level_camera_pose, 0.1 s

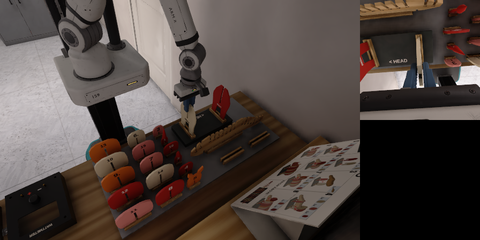R 49 557 566, 0 100 0, -84 0 -54, 11. Base. Camera 1495, 2 74 67, 100 -3 0
R512639392500600500416500446011 B500500500

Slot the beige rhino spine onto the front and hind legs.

R512639392500600500416500446020
